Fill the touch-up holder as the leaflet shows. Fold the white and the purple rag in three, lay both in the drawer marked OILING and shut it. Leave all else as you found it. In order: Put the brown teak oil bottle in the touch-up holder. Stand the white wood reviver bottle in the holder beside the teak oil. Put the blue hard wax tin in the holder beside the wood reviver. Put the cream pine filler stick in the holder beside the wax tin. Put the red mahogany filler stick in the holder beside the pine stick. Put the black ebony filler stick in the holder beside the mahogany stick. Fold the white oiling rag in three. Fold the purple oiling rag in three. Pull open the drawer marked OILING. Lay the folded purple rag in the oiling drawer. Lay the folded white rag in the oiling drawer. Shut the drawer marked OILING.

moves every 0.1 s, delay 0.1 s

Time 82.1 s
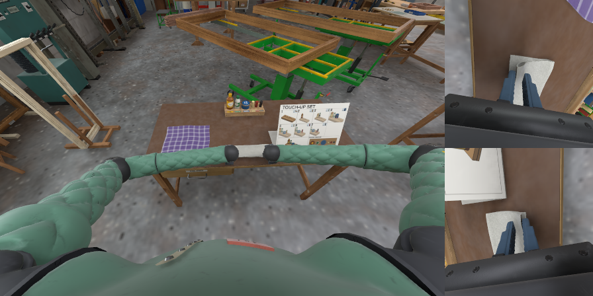C552 R576699389525581553518550415015e664599310 L509699387499585552498448585014e389638325 E497552

R500499487500500507500 L500498480e504526476
R499499486500500508500 L500494479500500500500e504525477
R499498485500500508500 L499486481498500500500e506522479
R500498485499500508500 L498478486496500500540e507518483
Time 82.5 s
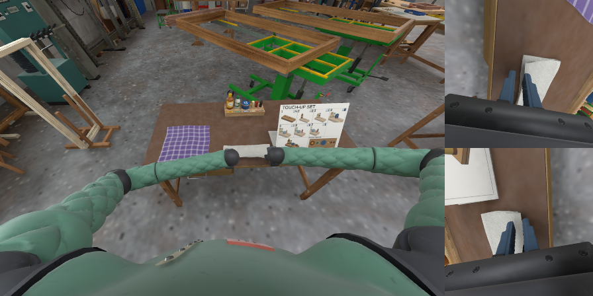C552 R576699385518583553513551415015e668597305 L509699380499586552498448586014e389647315 E497552

R499490486498500508500 L493472493494500500540e508517484
R499481487496500507500 L487471499492500500540e508518482
R496470490493501506500 L477474506493499500523e502513485
R491463495492501505540 L468479512493499500500e492500493
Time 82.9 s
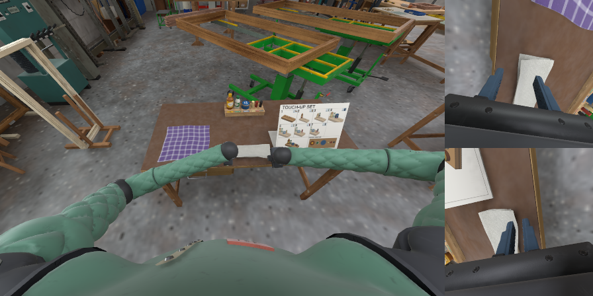C552 R576696380509586551508550414015e672594300 L507689377499590544499456590054e390655308 E497552

R477469506492501503540 L460486517494500500500e481490501
R463479515492500501540 L456491522495500500500e476485503
R452489522492500501524 L454495523495500500500e476485503
R450491525494500501500 L455494523495500500500e477484503
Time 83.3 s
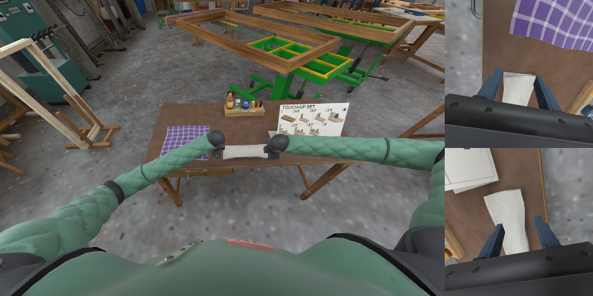C552 R565683383504592539505539408055e670590306 L489683386499594535498465594056e382653306 E497552

R451493524494500500500 L456494522495500500500e479484502
R450492523494500500500 L455493521495500500500e480484502
R450493523494500501500 L455493521495500500500e481484503
R450493523495500501500 L454493522495500500500e482484504
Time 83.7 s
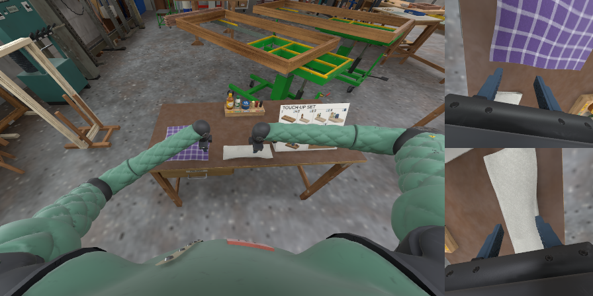C552 R546681393504595530504530405058e656594323 L472681395499596528498472596056e373646304 E497552

R450493524495500501500 L454493522495500500500e484484504
R450493524495500501500 L455494522495500500500e486485504
R449493525494500501500 L454494522494500500500e488485505
R451493524494501500500 L456493522495500499500e490485506
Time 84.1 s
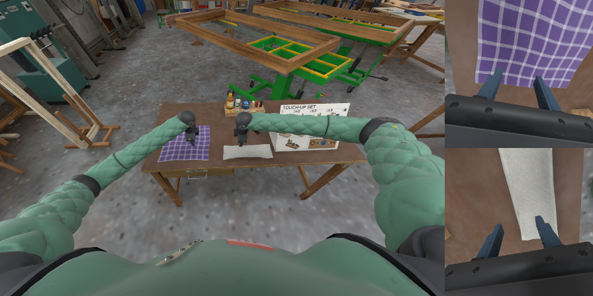C552 R528679402502597524504523403058e639597338 L456679403499598521498479598056e365639305 E497552

R451493523495501500500 L455494521495500500500e491485507
R450493523495500501500 L455493522495500500500e493486508
R451493524495500501500 L456493522495500500500e495486510
R453493524495500501500 L457493521495499500500e497486511
